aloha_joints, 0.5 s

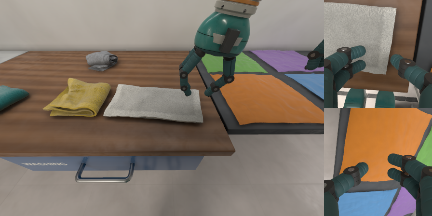R joints 82 99 -87 137 63 -54 48, 394 -320 930, 42 4 -91, 85 33 40, 27, tips 0 -22 145, 12 22 147, -12 21 147. L joints 92 10 -77 73 -100 91 -14, 423 -91 866, 1 13 -99, -8 -99 -13, 35, tips 0 27 146, 12 -25 146, -12 -25 146. Torso joints 478. Base. Head 0 45. Camera 189 0 1034, 71 0 -71, 0 -100 0
[1.605, 0.176, -1.352, 1.267, -1.745, 1.587, -0.237, 0.28, 0.000, 0.027, 0.146, 0.012, -0.025, 0.146, -0.012, -0.025, 0.146, 1.424, 1.726, -1.521, 2.395, 1.104, -0.946, 0.844, 0.21, 0.000, -0.022, 0.145, 0.012, 0.022, 0.147, -0.012, 0.021, 0.147, 0.478, 0.000, 0.000, 0.000, 0.001, 0.785]

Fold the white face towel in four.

[1.571, 0.156, -1.382, 1.231, -1.772, 1.547, -0.254, 0.27, 0.000, 0.026, 0.145, 0.012, -0.025, 0.146, -0.012, -0.025, 0.146, 1.424, 1.726, -1.521, 2.395, 1.104, -0.946, 0.844, 0.21, 0.000, -0.022, 0.145, 0.012, 0.022, 0.147, -0.012, 0.021, 0.147, 0.478, 0.000, 0.000, 0.000, 0.001, 0.785]
